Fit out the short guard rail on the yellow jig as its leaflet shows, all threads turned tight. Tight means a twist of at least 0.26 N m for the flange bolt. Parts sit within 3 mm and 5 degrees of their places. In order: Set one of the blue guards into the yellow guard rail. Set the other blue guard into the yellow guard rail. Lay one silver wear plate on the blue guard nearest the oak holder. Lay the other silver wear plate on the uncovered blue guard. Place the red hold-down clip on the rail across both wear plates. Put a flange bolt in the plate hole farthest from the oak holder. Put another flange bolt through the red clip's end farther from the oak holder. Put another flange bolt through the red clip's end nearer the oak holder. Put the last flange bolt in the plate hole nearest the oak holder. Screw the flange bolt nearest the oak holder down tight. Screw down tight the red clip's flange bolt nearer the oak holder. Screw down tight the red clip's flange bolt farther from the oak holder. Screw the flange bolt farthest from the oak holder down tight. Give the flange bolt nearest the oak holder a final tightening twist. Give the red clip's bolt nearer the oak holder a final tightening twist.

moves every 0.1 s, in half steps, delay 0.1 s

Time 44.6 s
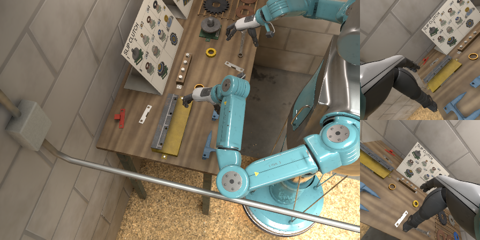C562 R549783492500600500407500536096t515488623i521606624m504606625e625770521 L507777411500600500593500465096t515512623i521394624m504394625e526748332

hold
R500502496500494500500
R499508487501482502500
R498514476502468503500
R495520466503454505500
R494526457503442505500
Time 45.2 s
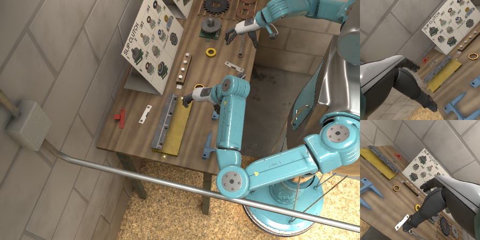C562 R549785489498600501402498519096t515488623i521606624m504606625e627770521 L507777411500600500593500464096t515512623i521394624m504394625e526748332

R494530448502430508500
R494534444502422508500
R494534444502420508500
R493534442502420508500
R492534440502420508500
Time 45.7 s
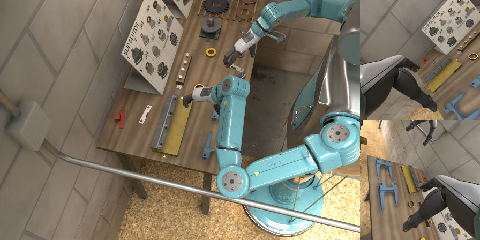C562 R547794474491600501412493453096t515488623i521606624m504606625e631769522 L507777411500600500593500464096t515512623i521394624m504394625e526748332

R492534440505420509500
R493536442505420509500
R494536444503420510500
R492534445502420508500
R491534443505420509500
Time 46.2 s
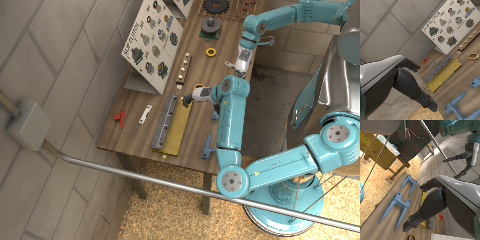C562 R544804458485599495469490405096t515488623i521606624m504606625e619771518 L507777411500600500593500464096t515512623i521394624m504394625e526748332

R490534441505418509500
R491534443505418509500
R491534443505420509500
R492534445505422509500
R493532447502426508500
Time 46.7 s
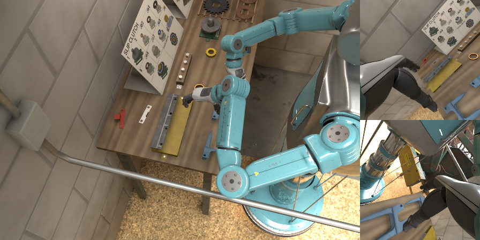C562 R542813442485598487543495410096t515488623i521606624m504606625e598772505 L507777411500600500593500465096t515512623i521394624m504394625e526748332

R492526454502436508500
R493522463504448507500
R496516472503462505500
R497510483501476502500
R498504492501488502500
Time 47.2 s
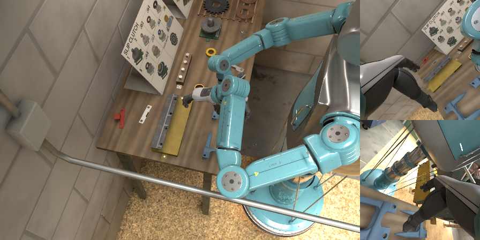C562 R540819432488598482581499441096t515488623i521606624m504606625e584769489 L507777411500600500593500464096t515512623i521394624m504394625e526748332

hold
hold
hold
B502500505
B506501519
B511502536
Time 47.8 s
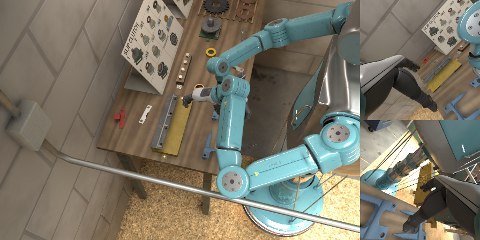C562 R539819431488598482583500445096t515488623i521606624m504606625e582768487 L507777411500600500594500465096t515512623i521394624m504394625e526748331

B515503550
B518503559
B520504563
B519504561
B516503553
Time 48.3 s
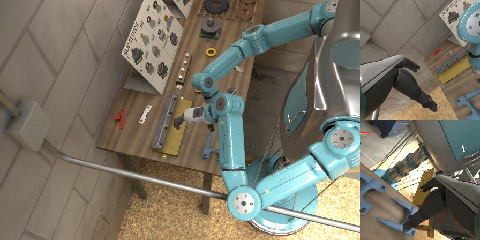C562 R527819415491598480592500462096t515488623i521606624m504606625e558768478 L499777389500600500599500484096t515512623i521394624m504394625e533748315

B512502540
R502500501500500500500 B507501523
hold
hold
R502516502 B500500500
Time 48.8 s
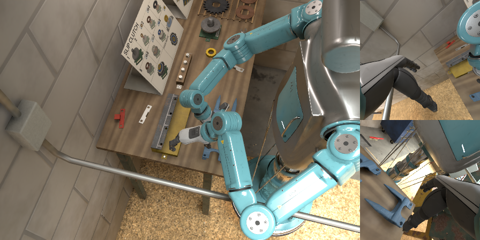C562 R520820403494598479597500474096t515488623i521606624m504606625e543768470 L495777374500600500600500496096t515512623i521394624m504394625e539748305

R502536502
R500552502
R500556502
R502546502
R500530500
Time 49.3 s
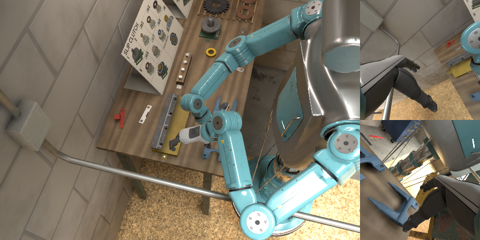C562 R521829404495598479597500474096t515488623i521606624m504606625e545771468 L495777374500600500600500496096t515512623i521394624m504394625e539748305

R500514500
hold
hold
hold
hold
R500514500
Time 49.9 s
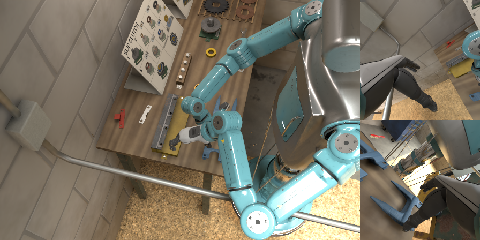C562 R521833404494598479597500474096t515488623i521606624m504606625e546772467 L496777374500600500600500496096t515512623i521394624m504394625e539748305

R500530500500502500500
R500544500
R500550502
R500546500
R500538500
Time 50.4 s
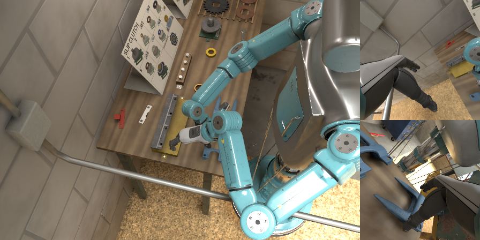C562 R521842404494598479596500473096t515488623i521606624m504606625e547774463 L496777374500600500600500497096t515512623i521394624m504394625e539748305

R500526500
R500516500
hold
R500502500
hold
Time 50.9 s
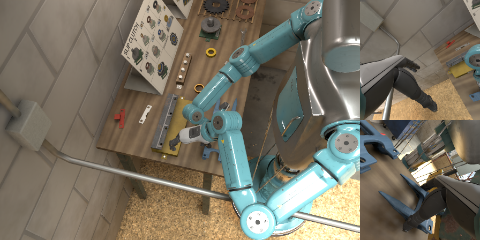C562 R521848404494598479596500473096t515488623i521606624m504606625e548775460 L496777374500600500600500497096t515512623i521394624m504394625e539748305

hold
Rt500505501i500495501m500494500
Rt500511501i500489501m500489500
Rt500508501i500488501m500488500
Rt500502500i500499500m500501500
Rt500514503i500494502m500499500
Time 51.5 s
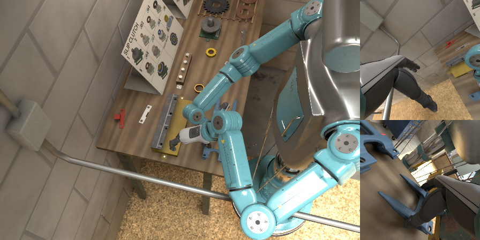C562 R521849404494598479596500473091t515492623i521598625m504599625e548775460 L496777374500600500600500497096t515512623i521394624m504394625e539748305

Rt500529503i499486503m500495501
Rt501537502i499478503m500489501
Rt501534501
R502490500t501534500i499476502m500488500
R500474500
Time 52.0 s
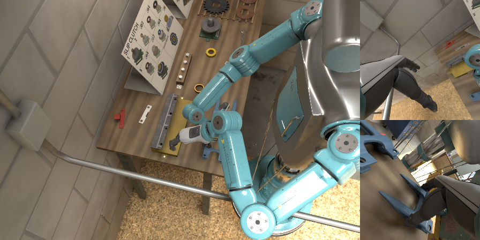C562 R521848404494598479596500473089t515496625i521600626m504600626e548775460 L496777374500600500600500497096t515512623i521394624m504394625e539748305

R496450501500502500500
R494424501500506500500
R484414503500522498500
R469426506501542496500e487484541
R454450507503556493500e492486534
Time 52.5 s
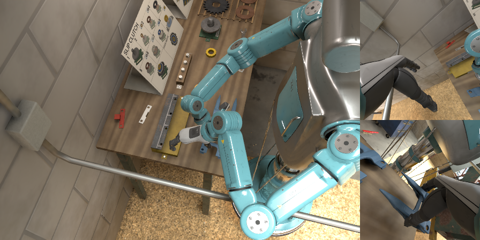C562 R518832405492598480592499462088t516496625i521599625m504599626e546773468 L496777374500600500600500496096t515512623i521394624m504394625e539748305

R449476508503564493500e499496527
R447494508505568493500e506504521
R447498508503568493500e506506519
R447496508503568493500e506506519
R447496510503568493500e505504517
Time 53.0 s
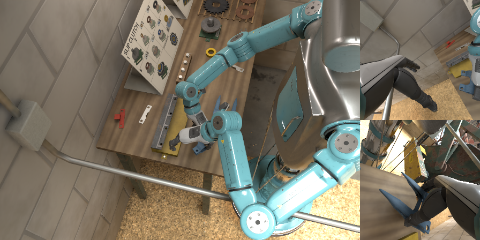C562 R504828407490599490554497416088t516496625i521599625m504599626e547772475 L495777374500600500600500497096t515512623i521394624m504394625e539748305

R447496510503568493500e505504515
R447496508503568493500e504502509
R449502508503566493500e503502504
R449508508503564495500e500502500
R458526506503552495500
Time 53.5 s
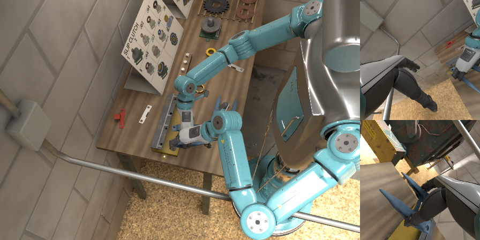C562 R490829411493600499493498400088t516496625i521599625m504599626e548773477 L495777374500600500600500496096t515512623i521394624m504394625e539748305

R476548502502530498500
R492554501
R500542500500502502500t499534500
R502520498
R502506500
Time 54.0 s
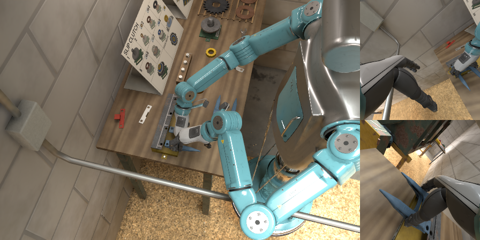C562 R485840411495600501473500404088t515496625i521599625m504599626e549776473 L495777374500600500600500497096t515512623i521394624m504394625e539748305

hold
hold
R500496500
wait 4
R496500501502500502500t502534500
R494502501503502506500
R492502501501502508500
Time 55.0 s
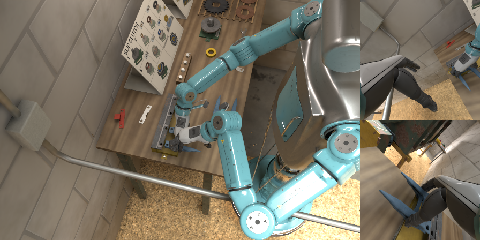C562 R485841411494600502474500404088t514496625i521599625m504599626e549776472 L495777374500600500600500497096t515512623i521394624m504394625e539748305

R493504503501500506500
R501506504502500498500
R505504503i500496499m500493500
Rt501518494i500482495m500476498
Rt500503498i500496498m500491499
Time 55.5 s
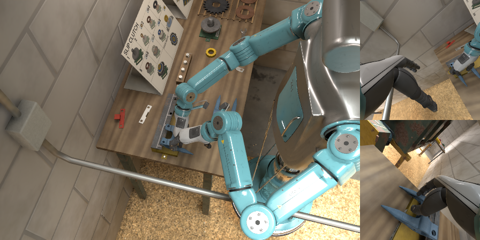C562 R484840411492600502473500404039t516529625i520576627m504590625e549776473 L495777374500600500600500497096t515512623i521394624m504394625e539748305

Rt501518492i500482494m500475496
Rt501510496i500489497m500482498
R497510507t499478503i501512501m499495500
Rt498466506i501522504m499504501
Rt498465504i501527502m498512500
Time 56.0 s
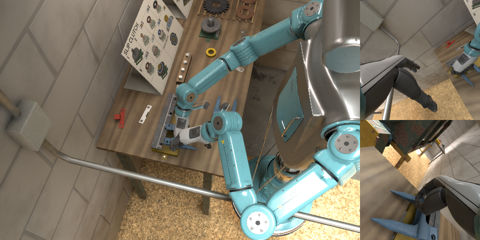C562 R485840410492600501474499404013t517541620i520561623m505577625e549776472 L496777374500600500600500497096t515512623i521394624m504394625e539748305

R494510511t499477501i500526501m498516500
R489510506t500487500i500516500m498513499
R490504502i500506500
R491502506t498494500i500499500m501499500
R489504508500500502500t498494500
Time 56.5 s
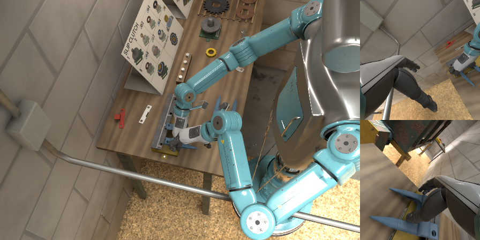C562 R483841411492600502473500404074t517505625i521593626m503596625e549775471 L496777374500600500600500497096t515512623i521394624m504394625e539748305

R487504507t497494499m501496500
R487506508t496493499
R487506508500500502500t494493498m500499500
R487504508t494493499
R489502506t494493499
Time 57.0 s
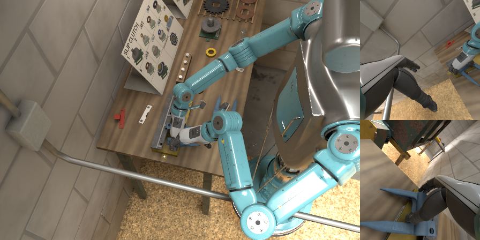C562 R480842412491600503472500404073t518504625i521592626m504592625e547774469 L496777374500600500600500497096t515512623i521394624m504394625e539748305

R487502508500498502500
R487504508t492495498
R488504510t490495498
R492506510502498502500t488496498
Rt487497499
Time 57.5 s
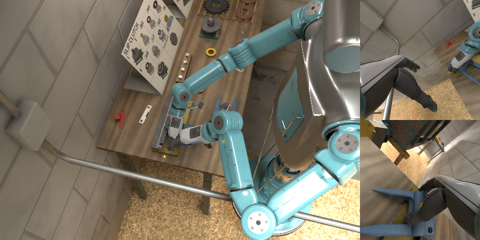C562 R479842412491600503472500404077t521500624i521592626m504592625e546773467 L496777374500600500600500497096t515512623i521394624m504394625e539748305

Rt485497499
Rt484498499
Rt483499498
Rt483500498
Rt483500498
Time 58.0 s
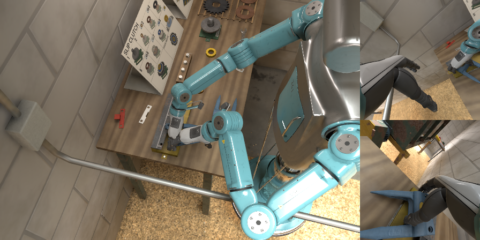C562 R478842412491600504472501404078t519499624i521592626m504592625e546773467 L496777374500600500600500497096t515512623i521394624m504394625e539748305

Rt483500498
R494506509498496502500t482501498
hold
Rt482502498
R494506509t482502498
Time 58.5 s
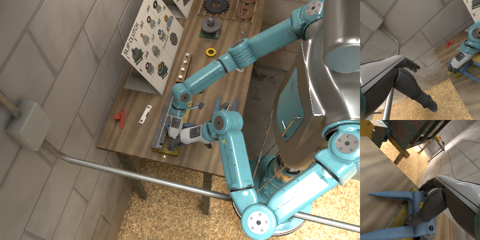C562 R479842412491600504471501404077t517500624i521592626m504592625e546773467 L496777374500600500600500497096t515512623i521394624m504394625e539748305

R500504508t481503498
R507498507
R509486506t483503498
R507472505
R507456507t492499499
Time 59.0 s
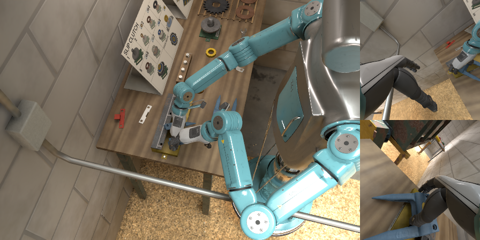C562 R481840413490599503472500404073t505504623i521592626m504592625e548775471 L495777374500600500600500496096t515512623i521394624m504394625e539748305

R508448511
R507450515t504498501
R509458515t513499502
R508470509t514499502
R505482505
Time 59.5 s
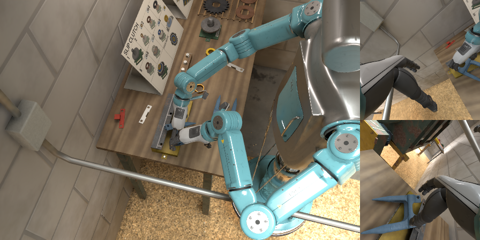C562 R483828416490599503473500404075t509502624i521592626m504592625e549773480 L495777374500600500600500496096t515512623i521394624m504394625e539748305

R503492504
hold
hold
hold
hold
R500500502501492504500t501495500i500505500m500505500
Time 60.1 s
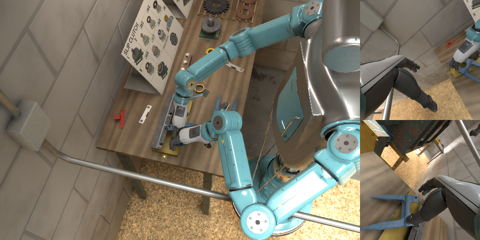C562 R483826416490599503473500404076t515501625i521592626m504592625e549773481 L496777374500600500600500497096t515512623i521394624m504394625e539748305

R503500504502482510500t501490499i500511500m500510500
R505500507503470518500t501488498m500513500
R510500508504462522500t500491498i500508498
R510502512505454526500t500495499
R510502512505450528500
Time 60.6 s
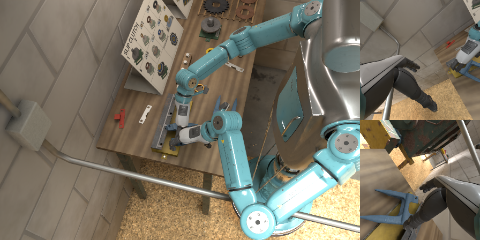C562 R484826417478597502493501400096t515490623i521602625m504605625e550773484 L496777374500600500600500496096t515512623i521394624m504394625e539748305

R510504512505456526500
R508508509506466519500
R505514505504480509500
R500516502
hold
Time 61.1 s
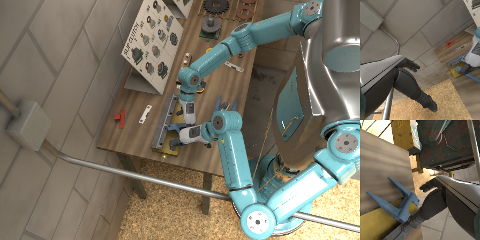C562 R486828420460591495527507404096t515488623i521603625m504606625e551773487 L496777374500600500600500496096t515512623i521394624m504394625e539748305

hold
R500500500
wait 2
R500514500
R502530500498500500500
R502544500
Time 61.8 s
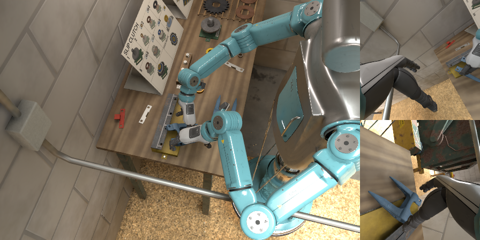C562 R486830420460592495527507404096t515488623i521603625m504606625e551774486 L496777374500600500600500497096t515512623i521394624m504394625e539748305

R502550500498500500500
R502548500
R500538500
R500526500
R500516500
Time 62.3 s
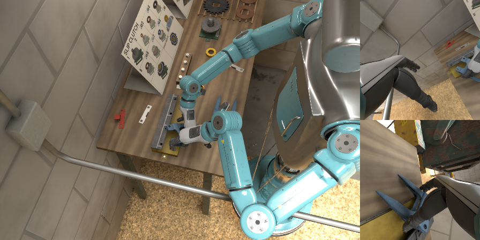C562 R486842419460591494528506404096t515488623i521603625m504606625e553777482 L496777374500600500600500497096t515512623i521394624m504394625e539748305

Ri500503499
Ri500503499
Ri500503499
hold
R500500500t500503501i500497501m500497500
Rt500508501i500491501m500492500
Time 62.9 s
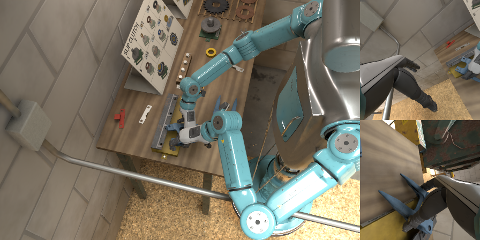C562 R486844420460591494527506404096t515488623i521607624m504606625e553778481 L496777374500600500600500496096t515512623i521394624m504394625e539748305

Rt500511501i500488501m500488500
Rt500506500i500498500m500489500
Rt500507502i500497502m500499501
Rt499520504i500489503m500496501
Rt499533503i499479503m500492501
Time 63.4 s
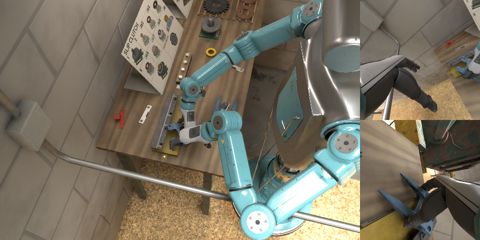C562 R486844420460591494527506404092t516493624i521601625m504600626e553778481 L496777374500600500600500496096t515512623i521394624m504394625e539748305

Rt500535501i499477502m500489500
R500498500
R498484500t501534501
R498466500
R498440498e491480526
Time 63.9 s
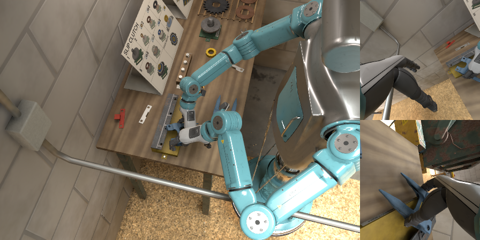C562 R486842420460591494527506404089t516496625i521600625m504599626e553778481 L495777374500600500600500497096t515512623i521394624m504394625e539748305

R501426496499504496500e487476529
R500436488497520486500e486482511
R496458478495538474500e486490490
R494476471494548469500e485494474
R494492471496550466500e488498468
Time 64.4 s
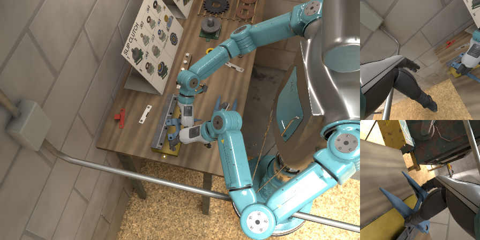C562 R486828417472596499509501400089t516496625i521600625m504599626e550773485 L495777374500600500600500497096t515512623i521394624m504394625e539748305

R495508472496548468500e491502465
R496522476495542472500e493504465
R497540486497526484500
R499552496499510494500
R500544500
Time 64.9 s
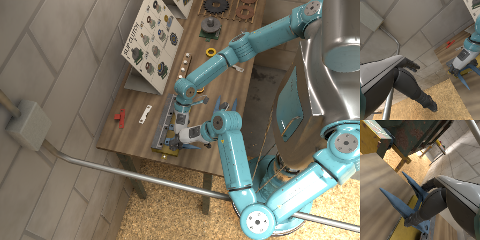C562 R485835411495600501475500403089t515496625i521600625m504599626e548774476 L495777374500600500600500497096t515512623i521394624m504394625e539748305

R500526500
R500510500
hold
hold
hold
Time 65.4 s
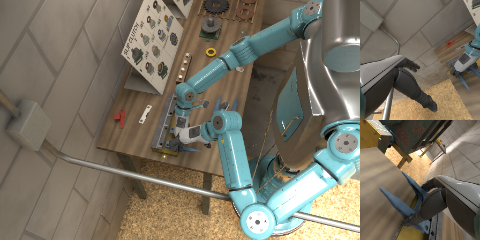C562 R485841411495600501474500403089t515496625i521600625m504599626e549775472 L495777374500600500600500496096t515512623i521394624m504394625e539748305

hold
R498498500501500504500
R496500501503498507500
R494502501504498509500
R492500501501500508500
R491500504501500506500
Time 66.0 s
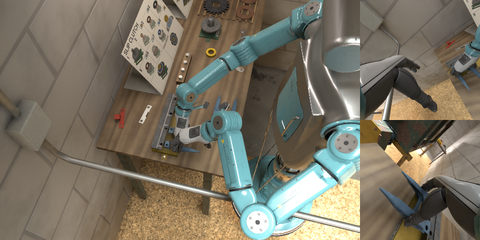C562 R484842411490599503475500403089t516496625i521600625m504599626e549776472 L495777374500600500600500497096t515512623i521394624m504394625e539748305

R491500504
R488498502500500502500
R488496502
R488496502
R490496502
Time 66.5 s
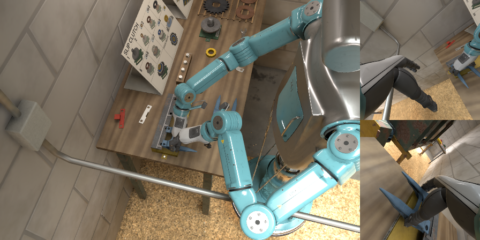C562 R481842412488599503475500403089t516496625i521600625m504599626e549775471 L495777374500600500600500497096t515512623i521394624m504394625e539748305

R490496502
R490496502
R488496502
R490496502
R492496501
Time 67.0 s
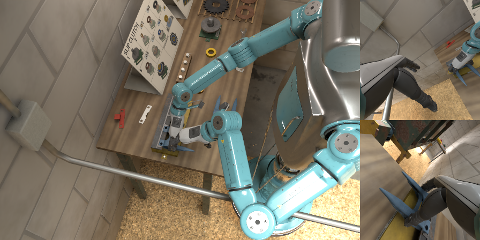C562 R478842413488599503475500403089t516496625i521600625m504599626e547774469 L495777374500600500600500497096t515512623i521394624m504394625e539748305

Rt499533501i500477502
hold
hold
R500498500
hold
hold
